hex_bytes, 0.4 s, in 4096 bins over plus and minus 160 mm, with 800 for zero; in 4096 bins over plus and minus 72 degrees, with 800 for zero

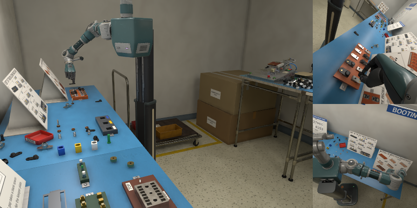R -646 395 1807, 0 100 -1, 41 -1 -91, 1, tips 15 35 124, 16 57 126, 7 45 64, -10 43 58, -21 41 52. Base. Camera 1389, 0 30 95, 100 -1 0

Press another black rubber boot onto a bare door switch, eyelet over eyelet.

8087B2881801802806FE78008008008007F27F48018007F38008008007FF8077F1800800800
